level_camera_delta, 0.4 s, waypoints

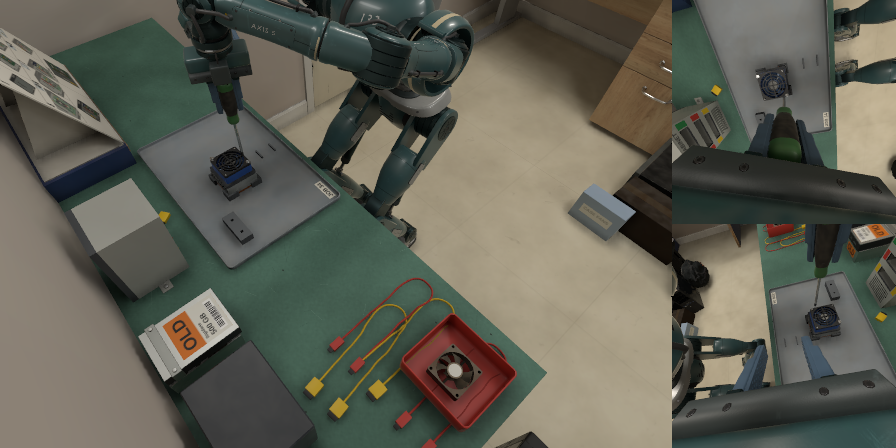R -243 548 845, 46 71 -54, -76 -1 -65, 48. L -217 539 673, -1 100 0, 96 1 26, 29. Base. Camera 778, -1 82 58, 100 1 0

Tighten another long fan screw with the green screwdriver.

R500500500 L482500503502392500471 B500500500
